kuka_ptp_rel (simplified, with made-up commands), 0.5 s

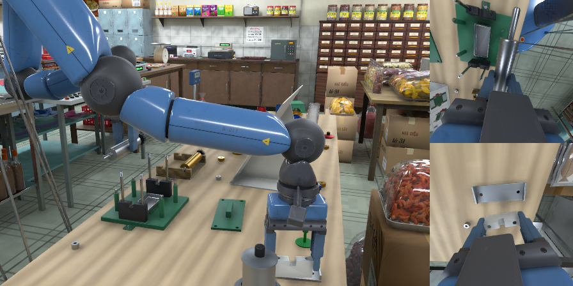R joints 18 28 54 0 -81 -92, 565 -370 881, 0 0 -100, 96 -27 0, 71. L joints -31 -16 126 0 -109 -89, 291 90 981, 0 0 -100, -86 50 0, 31. Torso joints 829. Base. Camera 285 -912 1273, 23 93 -28, 97 -24 1

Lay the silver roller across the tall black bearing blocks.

R: PTP_REL {A1 0.01, A2 0.23, A3 -0.39, A4 0.02, A5 0.11, A6 -0.01}
R: GRIP(61.2)
L: PTP_REL {A1 -3.53, A2 7.32, A3 -6.86, A4 -0.06, A5 -0.54, A6 3.26}
L: GRIP(0.0)
